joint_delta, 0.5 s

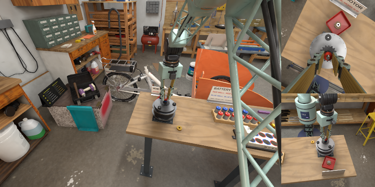R joints -24 37 96 0 48 -7, 761 326 188, -1 0 -100, 52 -85 0, 28. Torso joints 148. Base. Camera 62 242 732, 74 29 -60, 36 -93 0

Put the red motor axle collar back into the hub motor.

R500501505499491501515 B500500500
